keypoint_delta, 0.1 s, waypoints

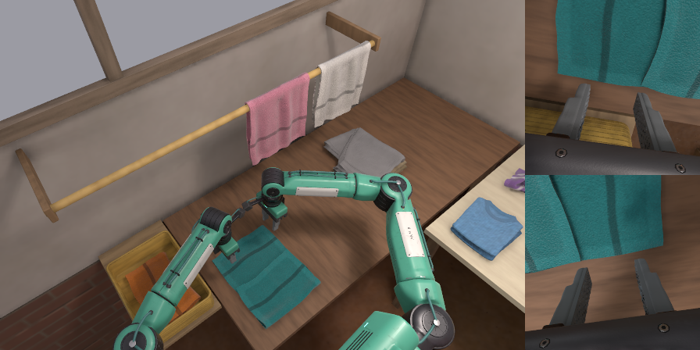R -17 1110 730, -6 100 -4, -62 0 79, 44. L -159 1112 609, 6 100 5, 62 0 -78, 44. Base. Camera 1258, -3 76 65, 100 4 0

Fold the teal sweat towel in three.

R500540501500500498500500498 L500540500497500503503500497 B500499500
